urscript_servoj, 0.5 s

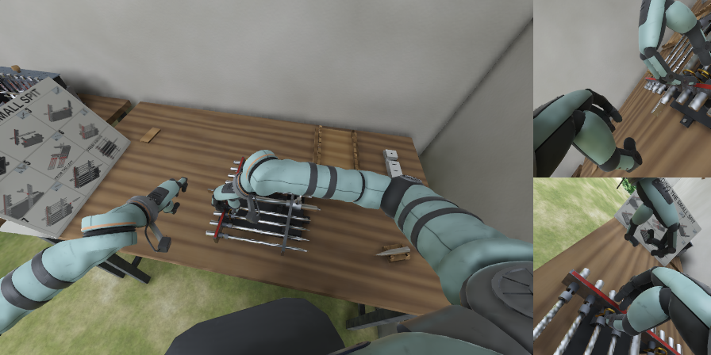R joints 50 36 -55 112 69 -77 40, 416 -5 110, 0 0 -100, 54 84 0, 18, tips 12 25 105, 18 57 104, 4 54 105. L joints 31 49 -45 125 29 -60 57, 464 107 139, 39 -13 -91, -75 53 -40, 16, tips 14 -19 91, 14 -60 91, 5 -36 62. Torso joints 291. Base. Camera 110 -20 614, 60 -17 -78, -25 -97 2
servoj([0.8666, 0.6251, -0.9652, 1.9576, 1.2089, -1.3387, 0.6928]) # right
rq_move(199) # right
set_thumb([0.012, 0.025, 0.105]) # right
set_index([0.018, 0.057, 0.104]) # right
set_middle([0.004, 0.054, 0.105]) # right
servoj([0.5412, 0.8613, -0.7873, 2.1824, 0.5125, -1.0555, 0.9917]) # left
rq_move(204) # left
set_thumb([0.014, -0.019, 0.091]) # left
set_index([0.014, -0.060, 0.091]) # left
set_middle([0.005, -0.036, 0.062]) # left
set_torso([0.291])
set_base([0.000, 0.000, 0.0000])

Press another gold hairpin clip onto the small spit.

servoj([0.8741, 0.6260, -0.9635, 1.9633, 1.2165, -1.3469, 0.7018]) # right
rq_move(200) # right
set_thumb([0.013, 0.025, 0.105]) # right
set_index([0.018, 0.054, 0.105]) # right
set_middle([0.004, 0.055, 0.105]) # right
rq_move(203) # left
set_base([0.000, 0.000, 0.0001])
